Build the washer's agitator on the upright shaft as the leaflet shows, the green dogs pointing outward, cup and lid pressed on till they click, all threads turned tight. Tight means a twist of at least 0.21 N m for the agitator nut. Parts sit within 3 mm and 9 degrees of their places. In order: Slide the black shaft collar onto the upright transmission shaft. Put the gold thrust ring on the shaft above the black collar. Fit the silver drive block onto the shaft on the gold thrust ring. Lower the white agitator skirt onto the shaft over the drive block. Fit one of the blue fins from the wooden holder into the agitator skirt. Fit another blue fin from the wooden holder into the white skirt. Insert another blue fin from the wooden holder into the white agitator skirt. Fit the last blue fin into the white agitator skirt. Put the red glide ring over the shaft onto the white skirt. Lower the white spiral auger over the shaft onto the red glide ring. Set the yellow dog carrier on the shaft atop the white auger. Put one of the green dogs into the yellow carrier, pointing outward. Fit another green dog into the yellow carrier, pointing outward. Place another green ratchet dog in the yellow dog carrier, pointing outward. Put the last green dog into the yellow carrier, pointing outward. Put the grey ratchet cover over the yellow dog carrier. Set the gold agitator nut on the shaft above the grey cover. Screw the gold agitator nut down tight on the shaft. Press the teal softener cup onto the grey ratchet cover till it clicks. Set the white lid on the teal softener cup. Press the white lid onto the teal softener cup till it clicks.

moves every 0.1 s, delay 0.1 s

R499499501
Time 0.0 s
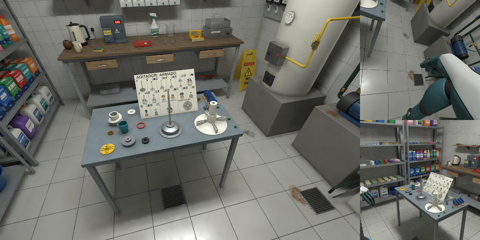C540 R628607301500600500532500595096t515488623i521606624m504606625r487607622l472604602e619573198 E518540

R497498501500499500500
R495498502499498500500
R490499504497494500500
R486502507496490501500
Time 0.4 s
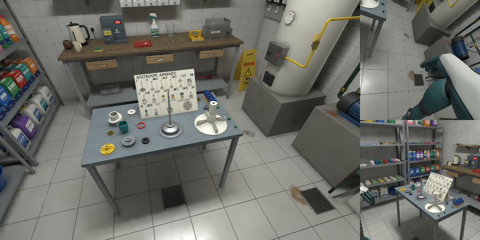C540 R627606301500600499530501595096t515488623i521606624m504606625r487607622l472604602e619573198 E518540

R480502510495484502500
R474501512495480502500
R471499514497478502500
R473497513498480502500
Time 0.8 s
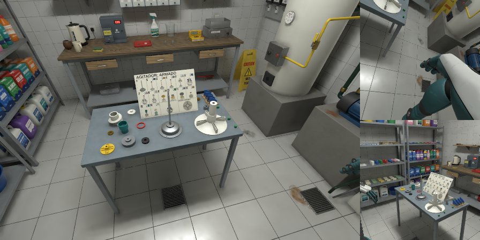C540 R619607304498600493509507599096t515488623i521606624m504606625r487607622l472604602e613593211 E518540

R480496510499486501500
hold
R496498501500498500500
hold
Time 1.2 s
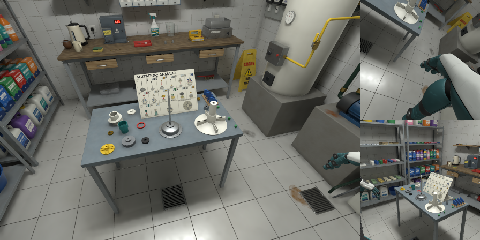C540 R613607307498600492493508599096t515488623i521606624m504606625r487607622l472604602e608600222 E518540

hold
hold
hold
R498497500
R497497500
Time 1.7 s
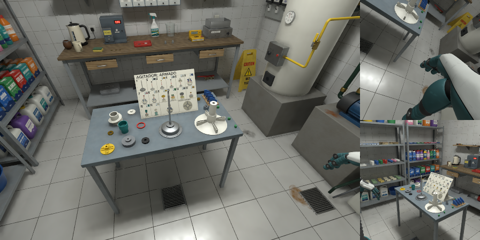C540 R613607307498600492492508599096t515488623i521606624m504606625r487607622l472604602e608600221 E518540

hold
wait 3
Ri499500500m500491500r500498500
Ri497500500m500470494r500475500l501490505
Ri495500500m501448474r501445484l504460505
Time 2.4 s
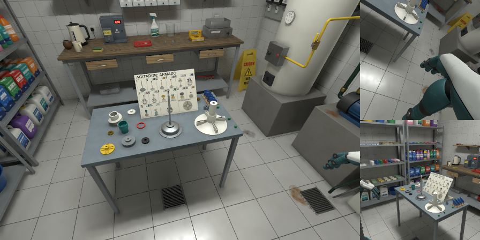C540 R613606307498600492492508599096t515488623i521606624m504604625r487606622l472604602e608600222 E518540

Ri495500500m502450454r502442458l507438483
Rm502471458r502463446l506449456
Rr501488463l503477457
Rl500498474
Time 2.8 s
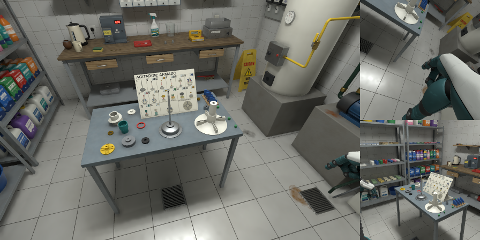C540 R613606307498600492492508599072t515488623i515605624m506545582r489541582l478541586e608600222 E518540

Rm500500498r500501497l500501494
Rm500500499r501500499l501500498
R497503502t500508502i500486502l501500498
R490517505501499501500t500512502i500483502
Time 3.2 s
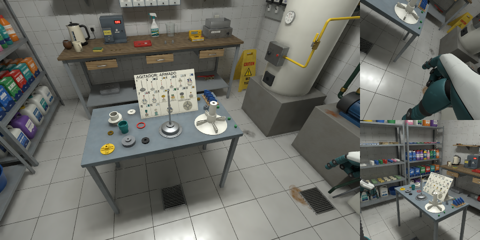C540 R613606307498600492492508599072t515488623i515605624m506544575r490540567l479539562e608600222 E518540

R482532508502499503500t500512501i500485501
R477543509504499504500t500511500i500496500
R475546510505499504500t500509500i500496500
R475548510505499504500t500504500i500492500m500500499r500500499
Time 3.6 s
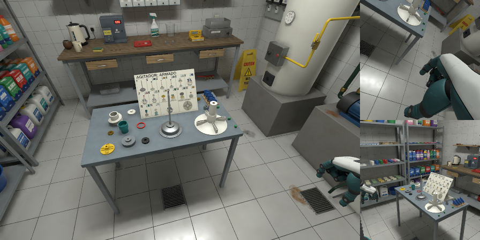C540 R609615309496600493491506599051t515500625i515588626m506544575r491540566l479539560e601608222 E518540

R475549511505500504500t500498500i500500499m500500499r499500500
R476549511505501504500t500503500i500497500
R477548511505501505500t501520498i502482498m500500498r500501498l500501498
R480546511504502505500t500502499i500501500m500500501r500501500l500501500
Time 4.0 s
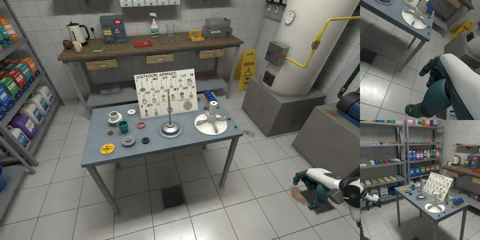C540 R599636314489599501491498600044t515505625i515585625m506544574r490540566l479539560e586620221 E518540

R485538510503502505500t500499500i500504500m500500501
R491523507t499491500i499511500r500500501l500500501
R496508503501501501500
Rt500498500
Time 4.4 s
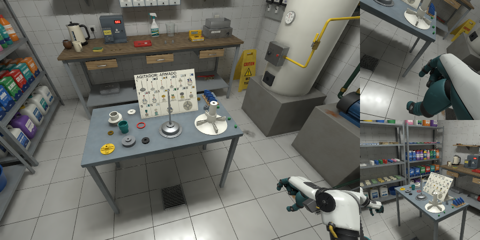C540 R593651318483598505493494600038t515510625i515583625m506544574r490541566l479540560e575626221 E518540

hold
hold
hold
R499497500
R499491500e501493499
